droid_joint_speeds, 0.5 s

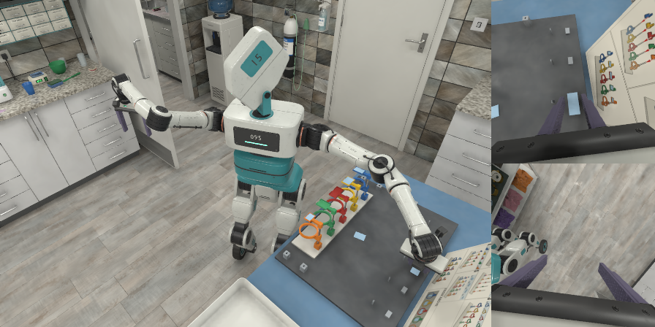R joints 117 16 67 97 62 100 59, 171 -604 234, 0 0 -100, 0 -100 0, 128. L joints 104 59 -129 38 -83 96 -47, 376 689 40, -40 17 -90, 38 93 1, 41. Torso joints 326. Base. Camera 1176 380 1079, -71 -30 -64, -35 93 -5

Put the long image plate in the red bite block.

[0.00, 0.00, 0.00, 0.00, 0.00, 0.00, 0.00, 0.00, -0.02, 0.00, 0.01, -0.02, 0.02, -0.01, -0.02, 0.99, 0.000, 0.000, 0.000, 0.000]
